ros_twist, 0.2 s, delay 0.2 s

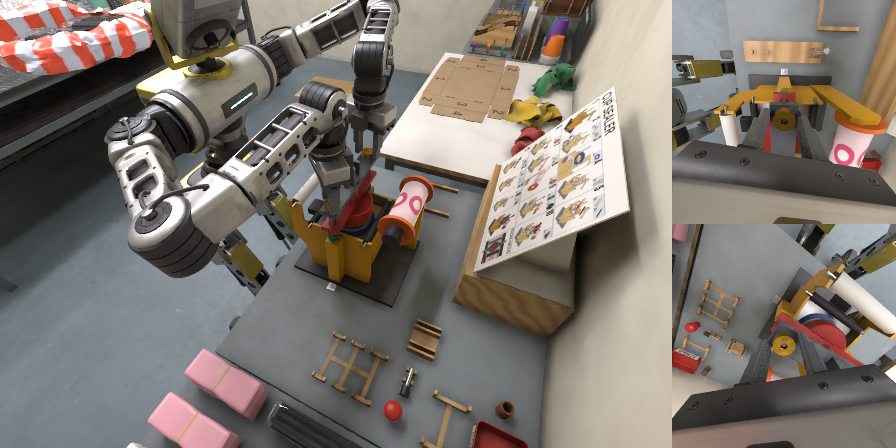R 380 -97 291, 0 0 -100, -72 69 0, 39. L 380 93 291, 0 1 -100, 98 -21 0, 39. Base. Camera 624 -506 749, -33 58 -74, 89 45 -5

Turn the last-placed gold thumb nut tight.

right_twist: {linear: {x: 0.000, y: 0.000, z: 0.000}, angular: {x: 0.00, y: 0.00, z: -0.04}}
right_gripper: {position: 0.025}
left_twist: {linear: {x: 0.000, y: 0.000, z: 0.000}, angular: {x: 0.00, y: 0.00, z: 0.00}}
left_gripper: {position: 0.032}
cmd_vel: {linear: {x: 0.000, y: 0.000}, angular: {z: 0.00}}
